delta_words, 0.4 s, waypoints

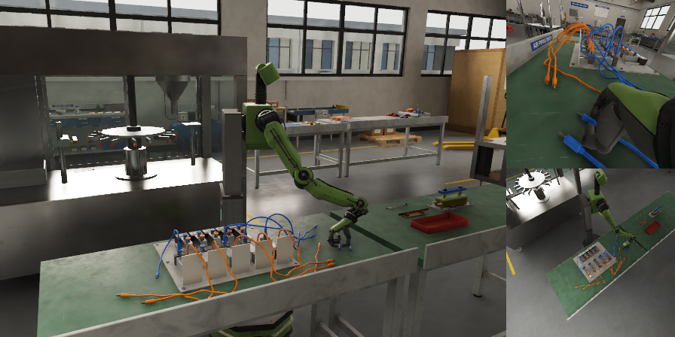R 394 778 1666, 1 91 -41, -100 -2 -8, 9, tips 17 30 106, 18 64 108, 6 43 74, -10 40 66. Base. Camera 1629, 0 24 97, 100 -1 0

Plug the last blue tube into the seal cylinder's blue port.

R down 6 tipaway 0 open 1t500500500i500500500m500500500r500500500 B500500500
